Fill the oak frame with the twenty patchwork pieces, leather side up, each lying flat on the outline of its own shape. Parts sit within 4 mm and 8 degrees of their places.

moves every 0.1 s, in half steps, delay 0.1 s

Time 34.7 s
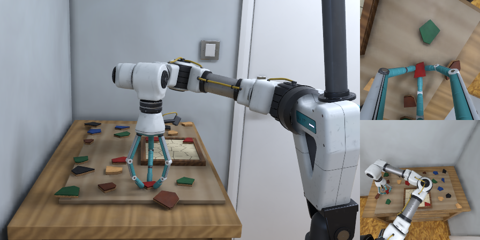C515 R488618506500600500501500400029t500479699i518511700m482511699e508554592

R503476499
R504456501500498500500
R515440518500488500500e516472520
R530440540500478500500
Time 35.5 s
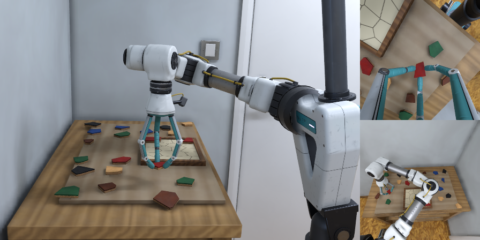C515 R495606517500600500522500402029t500479699i518510699m482510699e515550602

R577496614503440499500
R577498614503440499500
R577498612503440499500
R574500609503440499500
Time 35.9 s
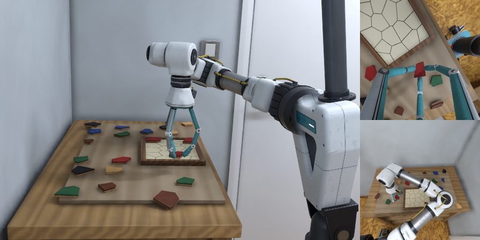C515 R509605538500600499556500417029t500479699i518510699m482510699e533554621

R563508592503450499500
R548518570501462498500
R529526538501478498500
R514526515
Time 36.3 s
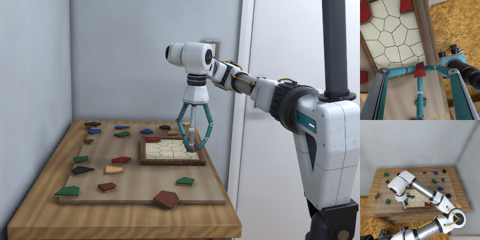C515 R520607556500600500579500439029t500479699i518510699m482510699e554559634

R504518501502496501500
hold
hold
hold
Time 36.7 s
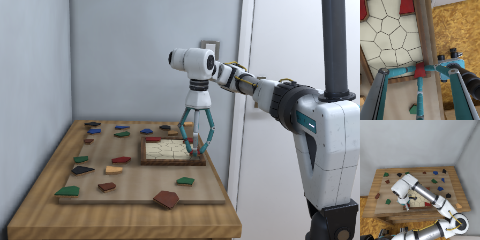C515 R522611558500600500582500443029t500479699i518510699m482510699e559560635

R501502498
R499506497
R501510498m504496498
R501510496
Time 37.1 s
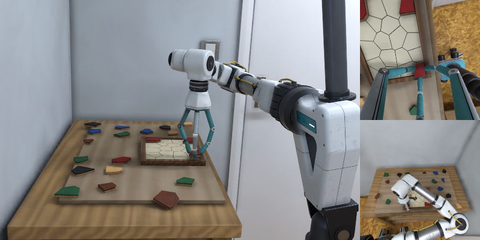C515 R521612558500600500582500443029t500479699i518510699m482510699e559561635

R503508497
R503506497
Rm504498499
R503498497
